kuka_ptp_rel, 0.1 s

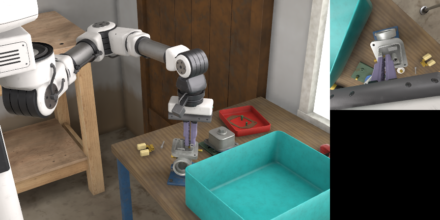R joints -43 92 85 125 85 93 49, 604 -131 114, -1 1 -100, -74 67 2, 5. Torso joints 620. Base. Camera 25 -997 758, 44 76 -47, 86 -52 -3

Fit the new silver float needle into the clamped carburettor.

GRIP(10.7)
